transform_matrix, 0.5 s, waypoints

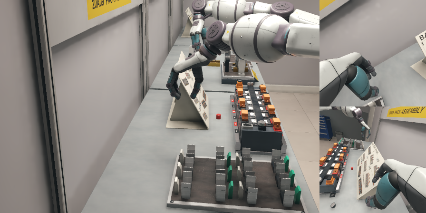R 819 -536 245, -26 14 -95, 45 89 0, 32, tips 22 21 153, 22 92 155, 9 54 92. L 856 161 228, 2 -5 -100, -100 0 -2, 34, tips 21 -30 153, 34 -85 155, 10 -85 155. Base. Camera 766 1446 660, 13 -93 -35, -99 -14 0
right matrix: -0.852 0.453 -0.263 0.819 0.431 0.892 0.137 -0.536 0.297 0.003 -0.955 0.245; gripper: 0.032; thumb: 0.022 0.021 0.153; index: 0.022 0.092 0.155; middle: 0.009 0.054 0.092
left matrix: 0.002 -1.000 0.019 0.856 -0.999 -0.003 -0.054 0.161 0.054 -0.019 -0.998 0.228; gripper: 0.034; thumb: 0.021 -0.030 0.153; index: 0.034 -0.085 0.155; middle: 0.010 -0.085 0.155
base: 0.000 0.000 0.000

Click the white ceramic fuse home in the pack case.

right matrix: -0.596 0.773 -0.216 0.870 0.727 0.634 0.263 -0.539 0.340 0.000 -0.940 0.145; gripper: 0.031; thumb: 0.022 0.022 0.153; middle: 0.009 0.054 0.093
left matrix: 0.002 -1.000 0.018 0.855 -0.999 -0.003 -0.054 0.161 0.054 -0.018 -0.998 0.227; thumb: 0.022 -0.030 0.153
